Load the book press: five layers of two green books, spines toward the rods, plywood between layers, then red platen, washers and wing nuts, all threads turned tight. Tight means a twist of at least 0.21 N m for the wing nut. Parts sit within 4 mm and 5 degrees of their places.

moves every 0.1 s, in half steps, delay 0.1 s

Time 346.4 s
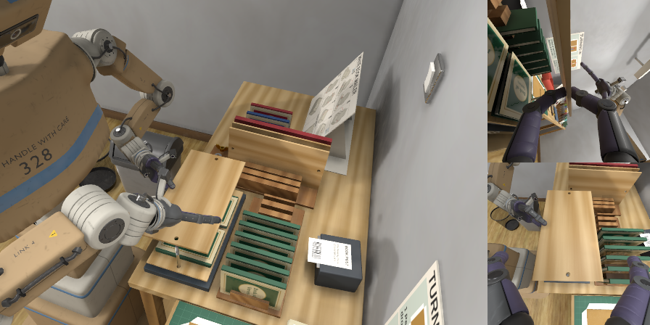C544 R474666381521571568595500470126t500403631i500596632e417624301 L465689417560482422479402506000t500507645i500491645e439680517

L498502499
L498504499500502500500
L498506499
R497496500 L498508499499500502500
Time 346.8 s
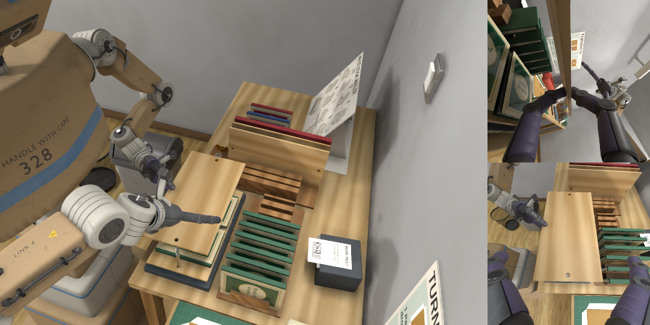C544 R474666381521571568595500470126t500403631i500596632e417624301 L465690416559483421480402506000t500507645i500491645e439680517

L498508499
L497508500
L497508500
L497510500
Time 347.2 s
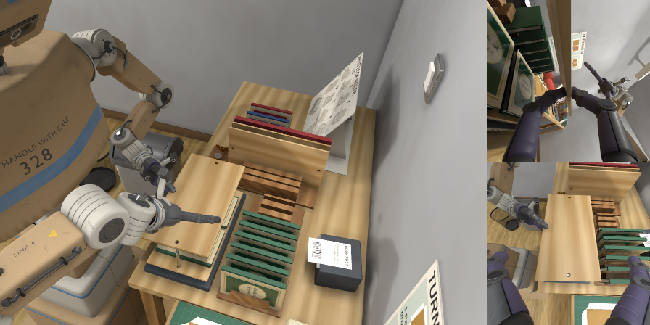C544 R474666381521571568595500470126t500403631i500596632e417624301 L465692416560483422480402507000t500507645i500491645e438681516

L498510499
L500508500
L500504500
hold
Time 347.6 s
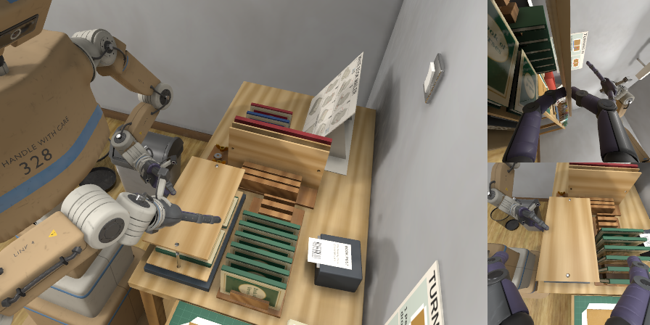C544 R474666381521571568595500470126t500403631i500596632e417624301 L465695416560483422480402507000t500507645i500491645e437682515

L497498500
hold
hold
hold
L497506500502500501500
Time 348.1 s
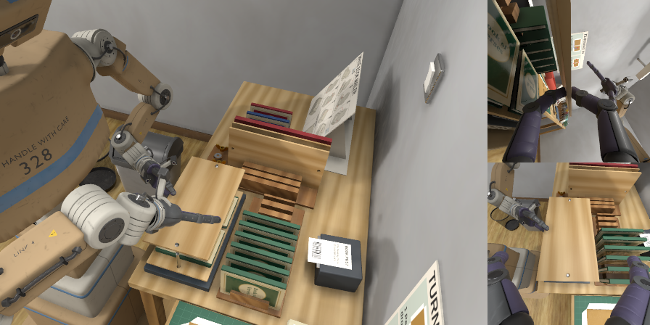C544 R474666381521571568595500470126t500403631i500596632e417624301 L465695416560483422480402507000t500507645i500491645e437682515

L497516500502502507500t500475485e505498497
L497528500504502514500e507498498
L499534502507500521500
L497534500509500527500
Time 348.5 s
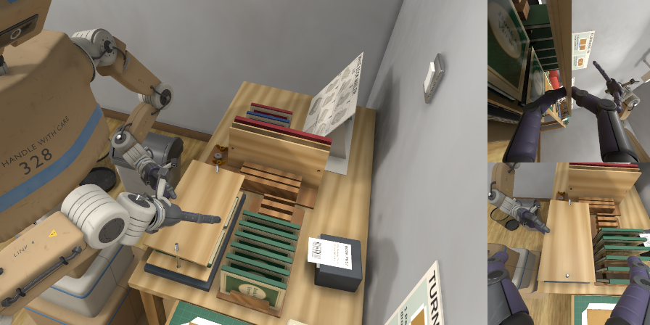C544 R474666381521571568595500470126t500403631i500596632e417624301 L465700416560489421488401504000t500507645i500491645e438681515

L497526500510500533500t500480488i500532480
L498518499511500534500t500493497i500512495
L500512500513500536500t500501500i500499500
L500506500511500534500t500503500i500497500
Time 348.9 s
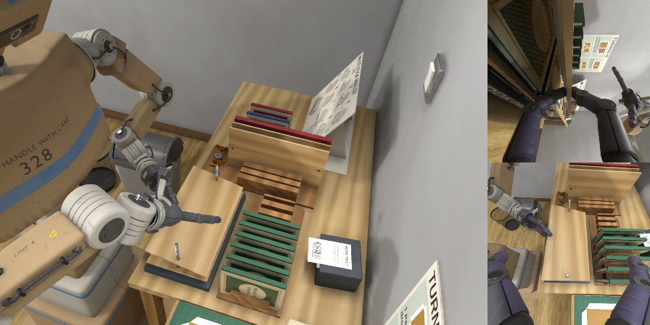C544 R474666381521571568595500470126t500403631i500596632e417624301 L465706416561509421511401497001t500508645i500491646e439680517

L501502498511500534500t500505500i500496500
L500502500511500531500t500510500i500493500
L497504500509500527500i500492500
L490508503508500519500t500505501i500493500
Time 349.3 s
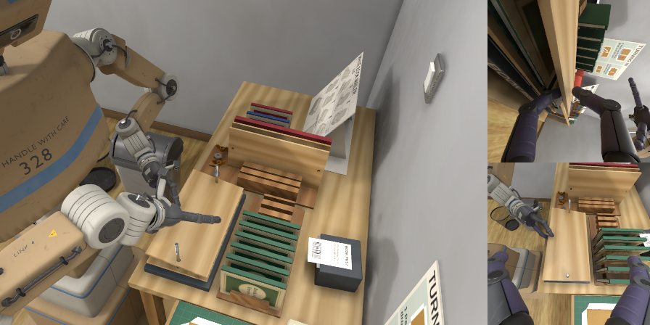C544 R474666381521571568595500470126t500403631i500596632e417624301 L466708416556529423534407490016t500515645i500483647e442676520

L485510503506500512500
R496498499 L481508505
R495496493 L478506505500502503500i500501500e498502499
R490490480 L474500507498502499500i500503500e494502501
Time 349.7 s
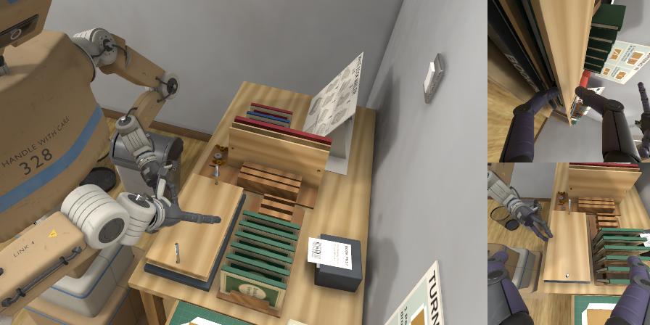C544 R474666381521571568596500470126t500403631i500596632e417624301 L463711417554536424541410487025t500518646i500477647e443675520

R487484462498498499500 L471490508496504492500i500504500
R481478444498494493500 L474474507492508478500i500504500
R477474439494486485500 L485462506488514467500
R478476450485472470500e468470472 L508448499487518464500
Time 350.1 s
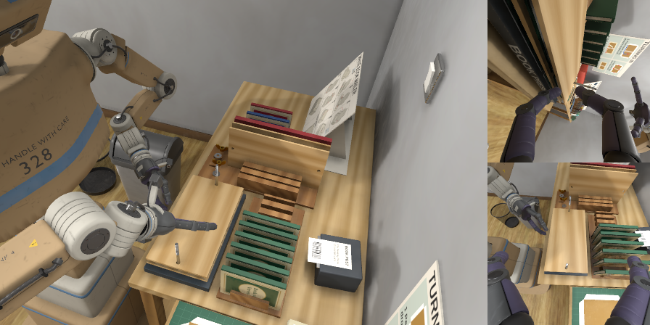C544 R471663372522571567596496473126t500403631i500596632e413622296 L458708419554527420532406489021t500518646i500481647e440675522

R487484472478458457500 L532442492494520469500
R491490488471446447500 L561438484502520478500
R494492495469442440500 L579440478511522489500
R493492499468438437500 L588438475523520490500
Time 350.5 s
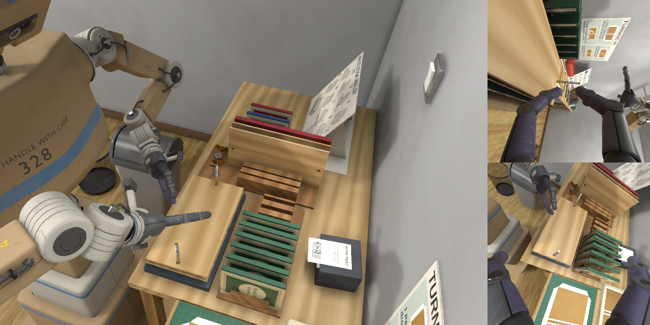C544 R469660367525574563593464506126t500403631i500596632e407617292 L466696416546516413512401488020t500518646i500482647e446667526

R493492499468438437500 L590440476534518489500
R492492501467438438500 L587440477542518485500
R492492501464438439500 L589440478552518480500e570382476
R493494499462438442500e493478499 L587442480557516476500e571380452
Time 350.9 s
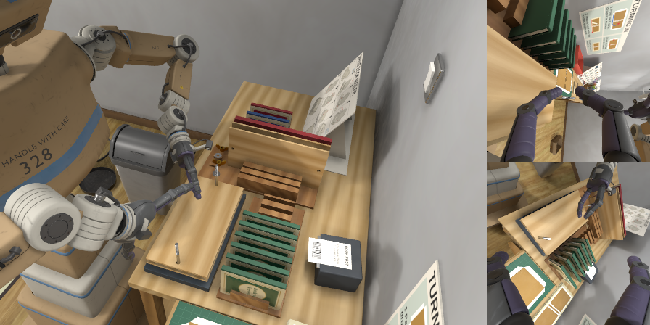C544 R468659367532575558556436553126t500403631i500596632e405614291 L484685411537533413500407464020t500518646i500482647e460648527

R493492499461436443500 L587448480561514474500e570380430
R493492499458434447500 L587464480562514473500
R493492499456434450500 L587488480562514473500
R493492499454434449500 L584518477562514473500
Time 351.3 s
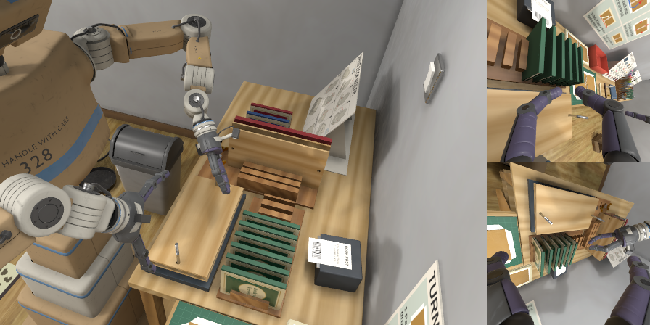C544 R468658366537577552499445583126t500403631i500596632e404609291 L503677407537559428479430432020t500518646i500482647e472626515

R492492501456436450500 L580540476561514474500
R492494501457440454500 L571550477557514476500
R494494501461444456500 L560548481547512479500
R494494501469456465500 L540536488534508483500
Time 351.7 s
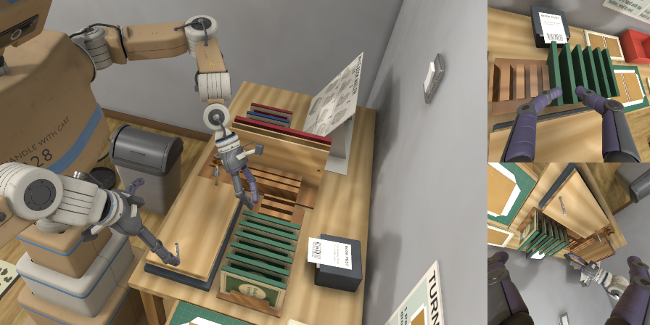C544 R467657366543578545447481583126t500403631i500596632e404605292 L520686403543576452462467414020t500518646i500482647e479617492

R496494502480472477500 L522522495520506490500
R496496502490486490500 L507510498511502496500
hold
hold
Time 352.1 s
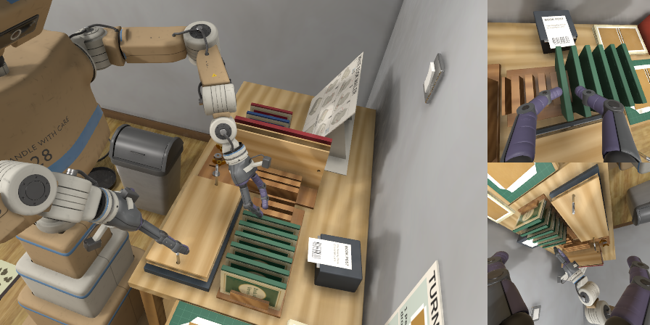C544 R467657366546578543431500573126t500403631i500596632e403604292 L525690402546579461458481411020t500518646i500482647e480616481

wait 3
R498496503498500499500
L496500502
R498498503
hold
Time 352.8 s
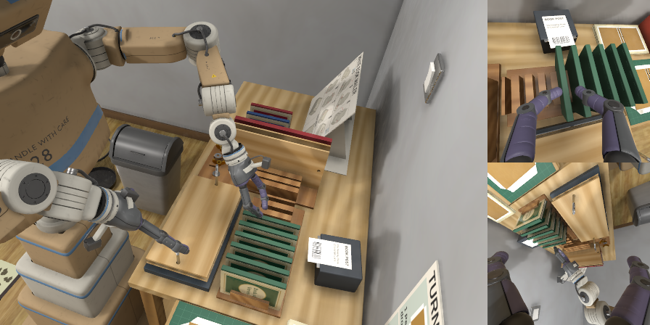C544 R467657366546578543431500573126t500403631i500596632e403604292 L525690402546579461458481411020t500518646i500482647e480616480

hold
hold
L502502501
L507508501
L512518497
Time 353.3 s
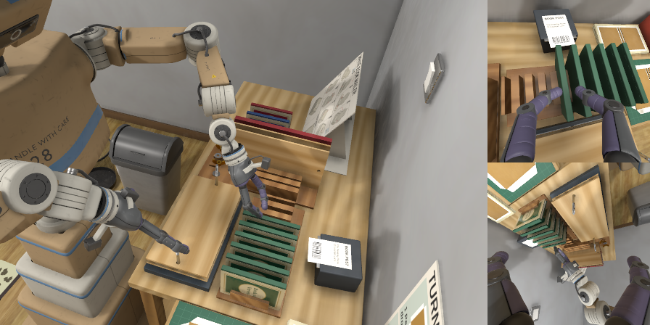C544 R467657366546578543431500573126t500403631i500596632e403604292 L525691402546579461458481411020t500518646i500482647e480616480

L518526496
L521530496
L521528496498500499500t500494500i500505500
L514518496
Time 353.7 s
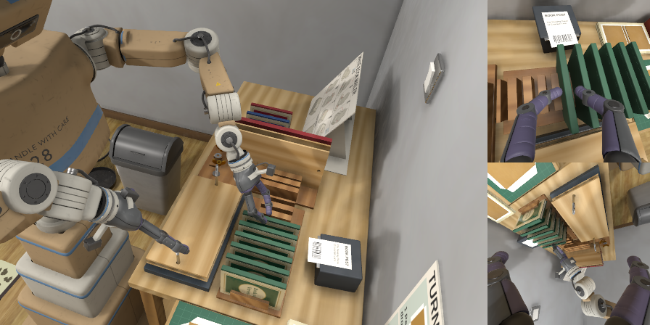C544 R467657366546578543431500573126t500403631i500596632e403604292 L529696401546580461458481411020t500518646i500482647e481620478

L508512499t500494500i500505500
L504504501t500499500i500505500
Lt500493497i500508497
Lt500482491i500524488
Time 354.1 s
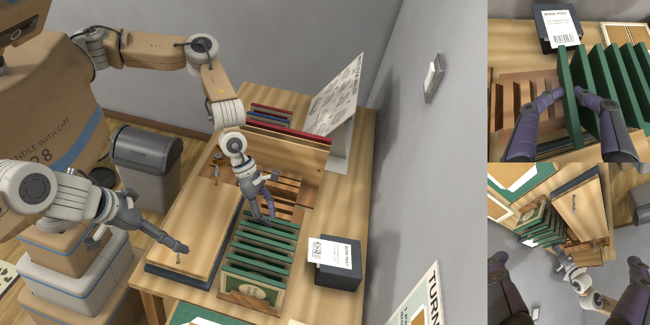C544 R467657366546578543431500573126t500403631i500596632e403604292 L531699400547579460458480411011t500514647i500486647e481623476

Lt500471483i500536476
Lt500469482i500539473
hold
hold
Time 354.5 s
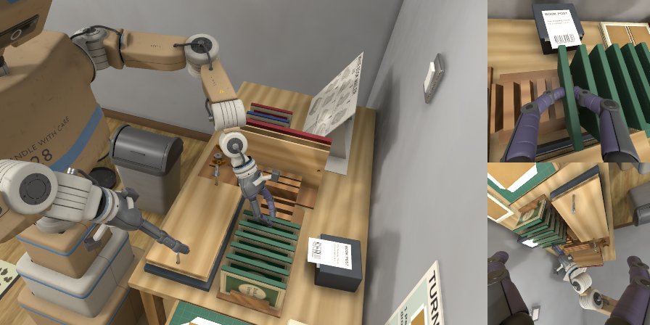C544 R467657366546578543431500573126t500403631i500596632e403604292 L532700400547579461458481411007t500512646i500488646e481623476

hold
hold
L496496502
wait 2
L497496500
hold
L497488500
L497476500
L496454502499502502500
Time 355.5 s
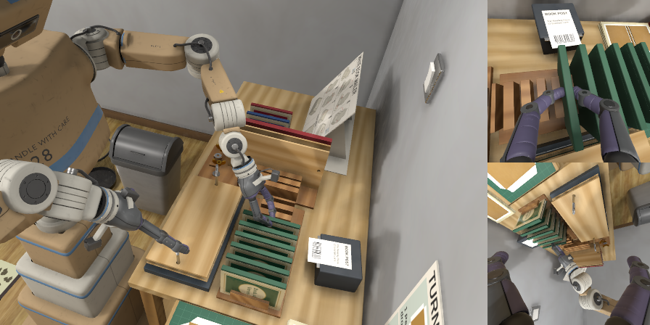C544 R467657366546578543431500573126t500403631i500596632e403604292 L531699400547579461458481411007t500511646i500488646e481622476

L495430503496502502500
L490408503495504503500
L482394501492506504500
L472392503489508507500
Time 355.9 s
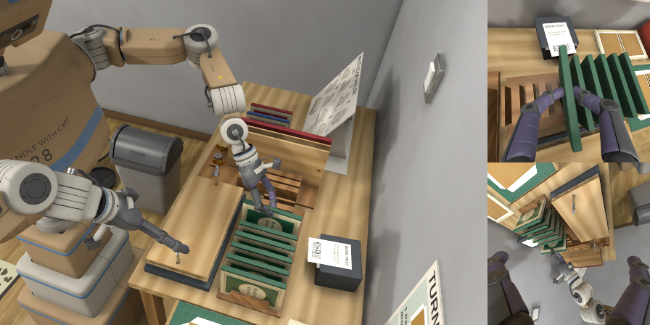C544 R467657366546578543431500573126t500403631i500596632e403604292 L531687400545579458457478412006t500511645i500488646e480616479

R498496503 L461398505484512510500
R500496513e508494509 L447422506478518515500e490476558
R506496528e521492519 L428444507470526519500
R513498551500500500500e538490535 L410470508462532526500
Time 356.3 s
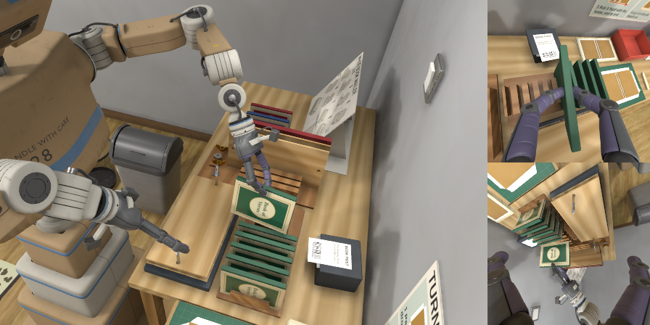C544 R467657367546578543431500573126t500403631i500596632e404603293 L523668401536576447452466419006t500511645i500488646e478607489

R522496576e555488553 L397488508455536528500
R521496580e556488562 L395498507454536530500
R516496566e543492552 L398500506454536530500
R511496541 L412498505460532525500
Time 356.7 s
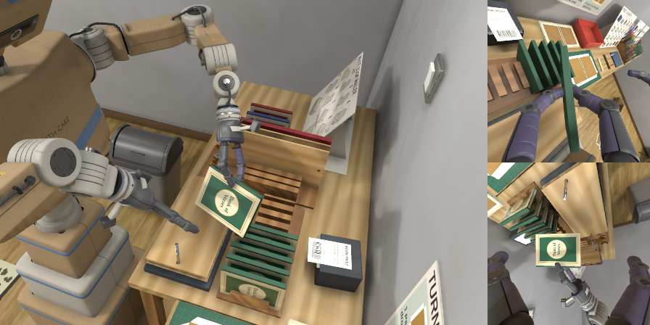C544 R471657380546578543431500573126t500403631i500596632e413601302 L503664401509562422445437445006t500511645i500488646e475616508

R504498518 L435498502471524518500
L458496498481514511500
L480498500
hold
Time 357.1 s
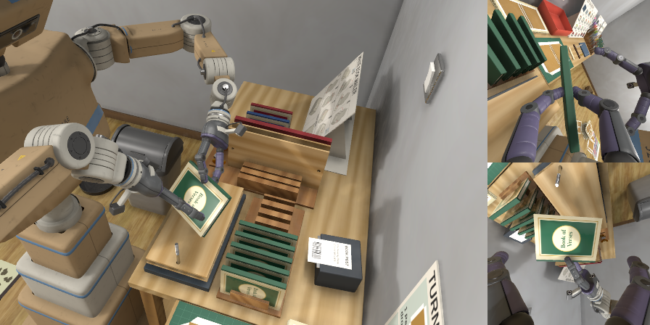C544 R473657386546578543431500573126t500403631i500596632e417600307 L489664402488544411447421469006t500511645i500488646e472625515

L497498500499502502500
hold
hold
hold
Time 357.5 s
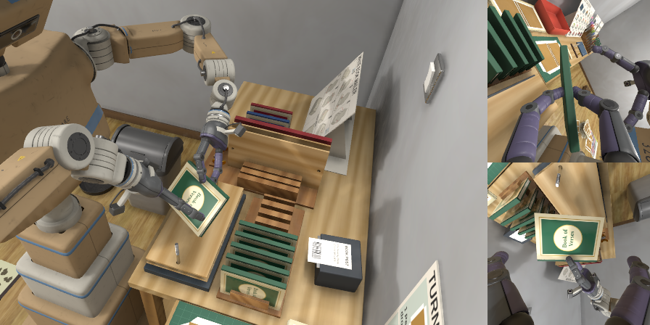C544 R473657386546578543431500573126t500403631i500596632e417600307 L489664402486542411448420470006t500511645i500488646e472626515

hold
R497496498 L497496498
R495496496 L495498496
hold
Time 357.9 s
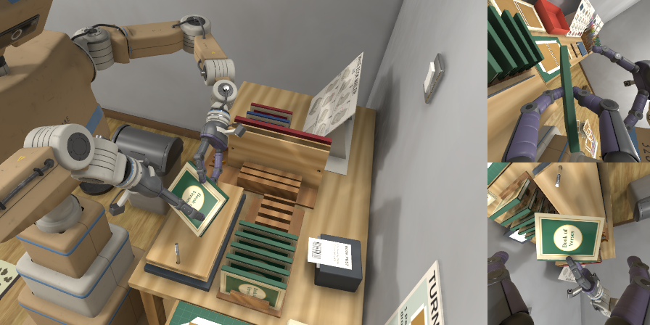C544 R473657386546578543431500573126t500403631i500596632e417600307 L488664402486542411448420470006t500511645i500488646e472626515

L497496498
hold
hold
R504510508499502502500t500501501i500499501
R515524517496506502500
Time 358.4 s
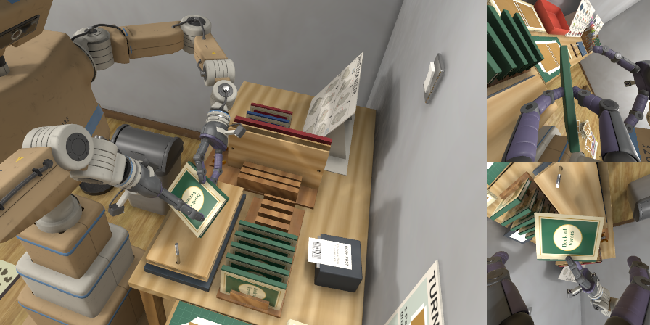C544 R472657385546578543431500573126t500403631i500596632e416600307 L488664401486542411448420470006t500511645i500488646e472626515

R526542528492508504500
R531554535490508503500
R530554534492506504500
R525544527494504501500t500508506i500495503
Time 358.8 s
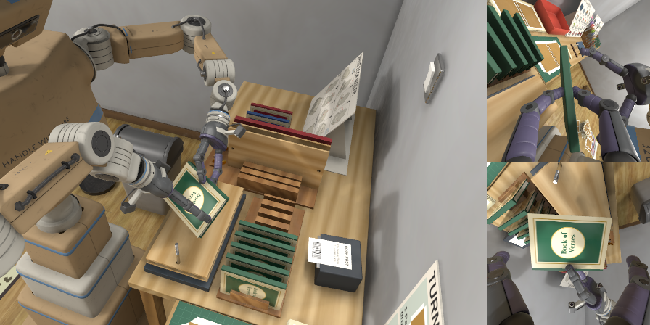C544 R478665390546581537435502576126t500404632i500595633e423602316 L488664401486542411448420470006t500511645i500488646e472626515

R515532517t500513509i500489507
R508518509t500512509i500489507
R502506501t500505503
Rt500500499i500498501
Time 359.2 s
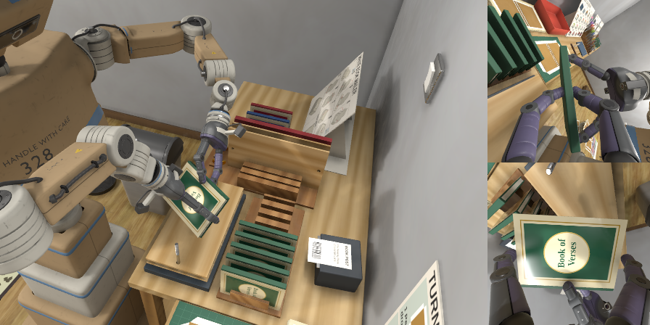C544 R482673394546582534436503577126t500414639i500588638e427606322 L488664401486542411448420470006t500511645i500488646e472626515

Rt500505502i500490504
Rt500512506i500481508
Rt500516507i500476509
Rt500516507
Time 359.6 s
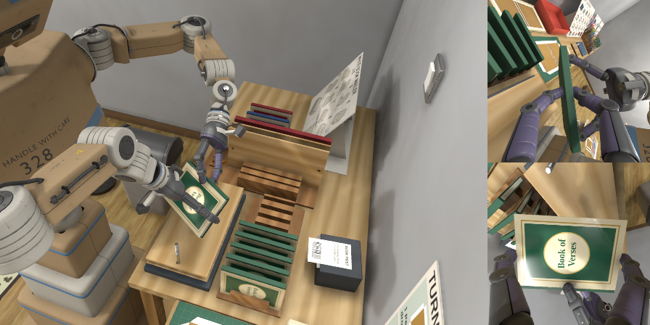C544 R482673395546582534436504577126t500414639i500586639e427606322 L489664401486543411448420470007t500511645i500488646e472626515

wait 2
L496498499t500485493i500523489
Lt500500499i500501500
Lt500502500i500498500
Lt500504500i500496500
Lt500508500i500493500
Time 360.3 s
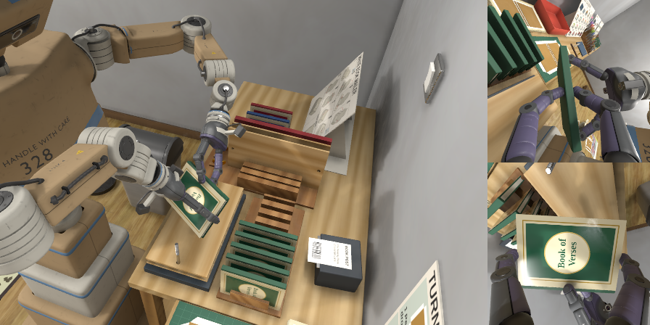C544 R482673394546582534436504577126t500415640i500585639e427606322 L488664401486542410448420470011t500513646i500485646e472626515

Lt500509500i500492500
Lt500506500i500493500
Li500498500
L497496500
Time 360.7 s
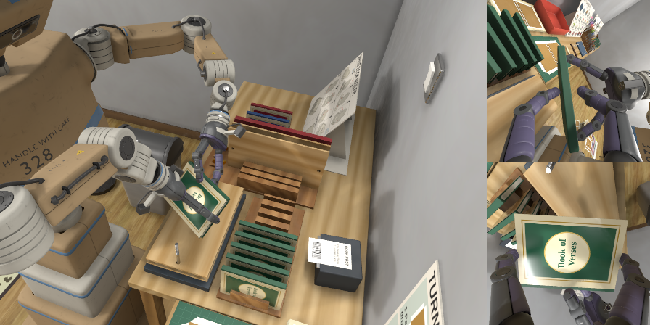C544 R482673395546582534436503577126t500415640i500585639e427606322 L488664401486542410448420471028t500522646i500478646e472626515

L499494504i500502500
L500488516
L502482530
R496496499500502500500 L503468541
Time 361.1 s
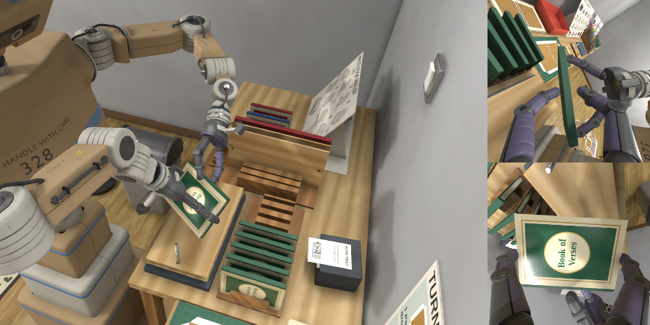C544 R482673395546582535436503577126t500415640i500585639e427606322 L489663403486542410448420471026t500522646i500479646e472626516

R496496499502504501500 L503452545
R496498499505512507500 L506442538502498497500t500498499i500503499
R496502499509524515500 L510442523507496495500t500488496i500517494
R494504498514542524500 L518464504515490491500t500496499i500506498
